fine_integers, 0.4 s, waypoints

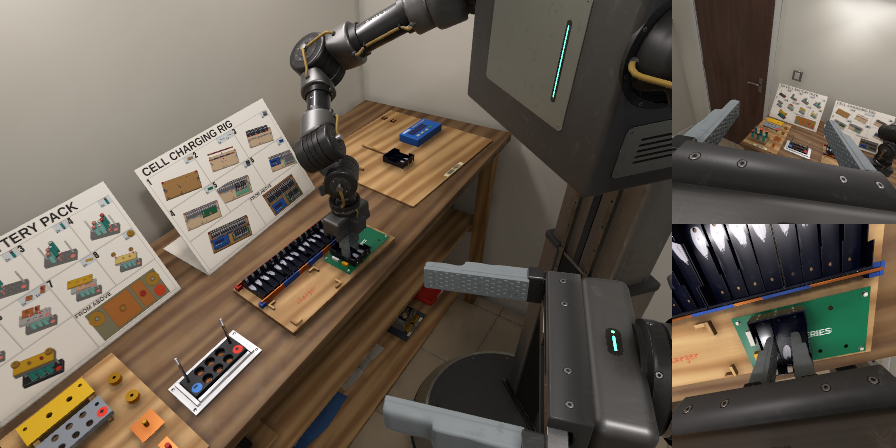R 385 -201 38, 0 0 -100, -80 -60 0, 19. L 433 400 505, 85 -52 -7, -52 -85 -5, 110. Base. Camera 504 572 759, -9 -77 -63, -97 20 -10
38454,-20148,3814,-28121,13973,33,1921,43272,39990,50497,19879,-6149,18816,11000,0,0,0

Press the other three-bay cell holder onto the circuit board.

38471,-20260,3973,-28129,13975,58,3421,43287,39922,50492,19882,-6151,18814,11000,5,-2,1
